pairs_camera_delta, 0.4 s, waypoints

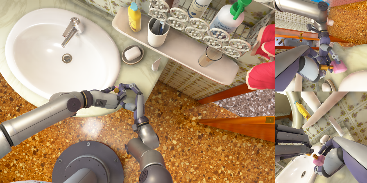R -77 2 1000, -83 -46 31, 51 -85 11, 42, tips 17 23 137, 25 81 138, 5 80 138, -14 81 134. L -89 -6 938, 29 -50 82, -90 -43 6, 12, tips 16 -38 136, 24 -69 138, 6 -64 137, -13 -62 134. Camera 1039, 0 -13 -99

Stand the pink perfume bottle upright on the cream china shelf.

R: position x=-6 y=-4 z=+1 grip=-33 thumb thumb_x=+0 thumb_y=+10 thumb_z=-1 index index_x=-1 index_y=-8 index_z=-1 middle middle_x=+0 middle_y=-8 middle_z=-1 ring ring_x=+1 ring_y=-12 ring_z=+0 | L: position x=-1 y=+1 z=+1 rotation rx=-0.3 ry=-0.1 rz=+0.2 grip=-12 thumb thumb_x=+3 thumb_y=-16 thumb_z=-5 index index_x=-1 index_y=+17 index_z=-6 middle middle_x=+0 middle_y=+3 middle_z=-1 ring ring_x=+0 ring_y=-1 ring_z=+0
